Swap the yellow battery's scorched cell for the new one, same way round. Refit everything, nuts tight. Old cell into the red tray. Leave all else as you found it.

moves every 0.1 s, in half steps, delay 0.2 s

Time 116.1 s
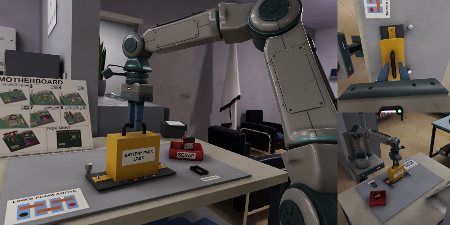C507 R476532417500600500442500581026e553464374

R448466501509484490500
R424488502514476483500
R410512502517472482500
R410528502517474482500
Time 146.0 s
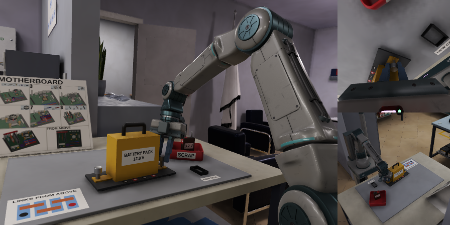C507 R498563432487595472590500457020e550469381

R499502502500526500500
R499502502500532500500
R499502502500534500500
R499502502500536500500
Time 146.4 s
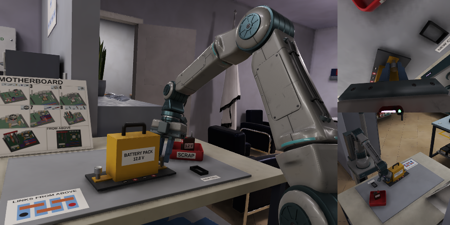C507 R498563432483595474584500446020e550468380

R499502502500536500500
R499502502500536500500
R499502502500534500500
R499502502500534500500
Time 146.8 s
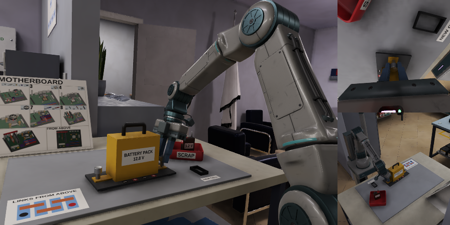C507 R497563432478595479568500427020e550466376

R499502502500528500500
R501502503500522500500
R499500502500512500500
R499496502
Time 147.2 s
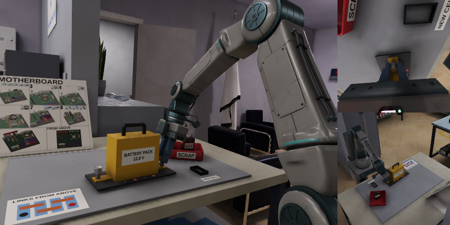C507 R497563432473595484550500413020e551464373

hold
hold
R500500500
hold
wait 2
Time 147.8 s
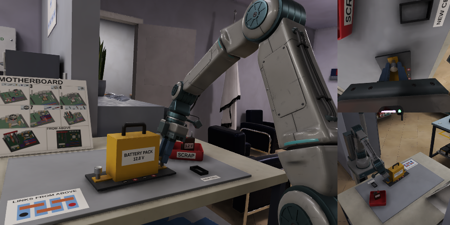C507 R497563432473595485548500412020e551464373

R500500500500500500510
R500500500500500500503
hold
hold
hold
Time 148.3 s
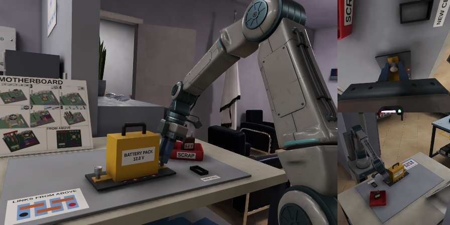C507 R497563432473595485548500412023e550464373

R501502498
R503504495
R510504499
R517502504
R515502510
R505502511
